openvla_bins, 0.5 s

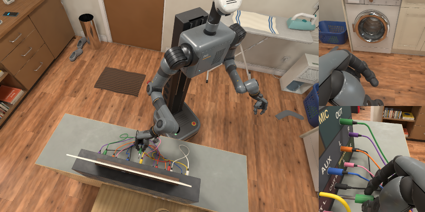R -104 243 973, -15 88 46, -91 -31 29, 1, tips 17 34 124, 25 59 124, 6 45 64, -13 42 58. L 680 44 1174, -5 91 41, -96 6 -26, 12, tips 17 -27 123, 25 -66 125, 6 -44 75, -13 -40 67. Base. Camera 1076, 5 -52 -85

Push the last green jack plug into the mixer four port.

146 146 122 131 131 131 0 127 129 128 128 128 128 128 128 128 128 128 128 128 128 128 128 128 128 32 128 128 128 128 128 128 128 128 128 128 128 128 128 128 128
